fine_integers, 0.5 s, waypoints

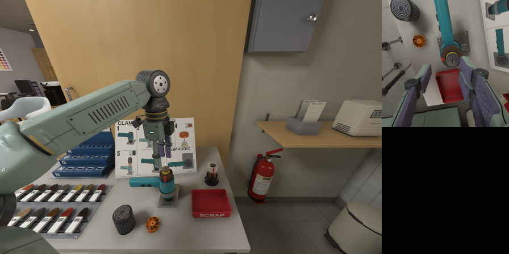R 615 33 1035, 0 0 -100, 93 -36 0, 44. Camera 247 -14 1317, 90 -13 -42, -15 -99 0
61534,3281,103462,25866,17811,20,4425

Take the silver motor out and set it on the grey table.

62943,2599,97284,25930,17674,46,3626
